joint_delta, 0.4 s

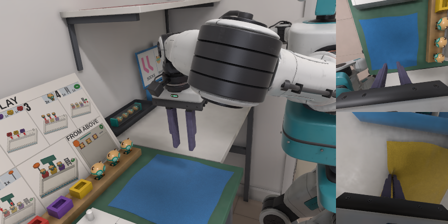R joints 85 66 -87 105 -92 88 -140, 440 -342 16, 1 0 -100, -1 -100 0, 6. L joints 131 62 -123 124 -69 79 -35, 363 249 106, 0 -9 -100, 100 1 0, 33. Torso joints 268. Base. Camera 110 786 459, 44 -80 -40, -89 -45 -8

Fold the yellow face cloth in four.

R503480504512502511532501 L500500500499500500499500 B500500500
